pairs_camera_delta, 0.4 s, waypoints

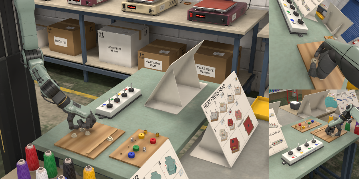R -246 189 1862, 2 90 43, 100 -5 7, 15, tips 22 32 129, 23 80 130, 8 52 88, -13 48 79. Base. Camera 988, -2 -90 -43

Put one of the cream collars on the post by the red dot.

position x=+0 y=+3 z=+1 rotation rx=-0.1 ry=+0.1 rz=+0.0 grip=-1 thumb thumb_x=+0 thumb_y=+1 thumb_z=+0 index index_x=+0 index_y=-1 index_z=+1 middle middle_x=+0 middle_y=+0 middle_z=+1 ring ring_x=+0 ring_y=+0 ring_z=+1 | base forward=+0 left=+0 turn_left=+0.0
